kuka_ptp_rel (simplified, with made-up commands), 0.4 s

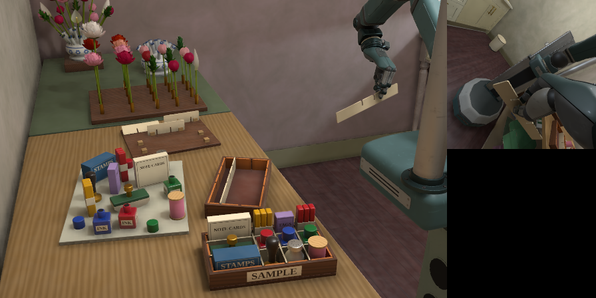R joints 10 49 74 104 164, 503 -84 128, -17 20 -97, -99 -5 16, 0, tips 15 41 124, 16 54 125, 7 45 63. Torso joints 618. Base. Camera -724 743 637, 87 -24 -44, -27 -96 -2

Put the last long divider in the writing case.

PTP_REL {A1 0.01, A2 -0.67, A3 0.87, A4 -0.36, A5 -0.04}
SET_base({forward -17.3, left 0.2, turn_left -0.66})
